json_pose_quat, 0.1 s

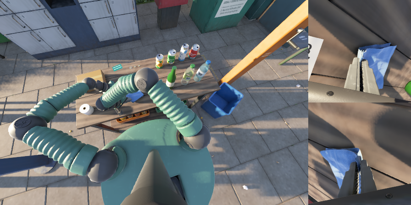R 439 88 857, 34 -43 -84, -32 78 -53, 7. L 517 121 857, 6 -55 -83, 33 -78 53, 4. Base. Camera 87 -11 1600, 35 -10 -93, -28 -96 0
{"right": {"position": [0.439, 0.088, 0.857], "rotation": [0.125, -0.208, 0.935, -0.258], "gripper": 0.007}, "left": {"position": [0.517, 0.121, 0.857], "rotation": [0.287, 0.943, 0.167, -0.020], "gripper": 0.004}, "base": [0.000, 0.000, 0.000]}

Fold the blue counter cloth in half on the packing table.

{"right": {"position": [0.435, 0.095, 0.850], "rotation": [0.126, -0.209, 0.936, -0.255], "gripper": 0.005}, "left": {"position": [0.513, 0.129, 0.852], "rotation": [0.285, 0.944, 0.167, -0.021], "gripper": 0.000}}
